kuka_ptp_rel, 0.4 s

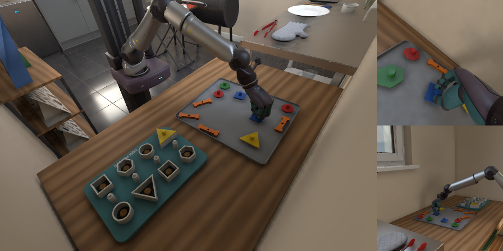R joints -16 49 0 64 -10 31 15, 736 193 34, 0 0 -100, 99 13 0, 11, tips 15 30 124, 24 58 125, 7 55 126, -9 40 66, -21 39 60. Torso joints 536. Base. Camera 1000 -356 564, -56 41 -72, 64 77 -7

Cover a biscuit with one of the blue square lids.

PTP_REL {A1 0.23, A2 -0.81, A3 0.24, A4 -0.33, A5 0.11, A6 1.12, A7 -0.36}
GRIP(0.0)
SET_thumb({thumb_x 1.1, thumb_y 7.4, thumb_z -1.7})
SET_index({index_x -1.5, index_y -4.8, index_z -0.6})
SET_middle({middle_x 0.1, middle_y 2.3, middle_z -0.6})
SET_ring({ring_x 0.0, ring_y -0.1, ring_z -2.4})
SET_little({little_x 0.9, little_y 0.0, little_z -3.0})
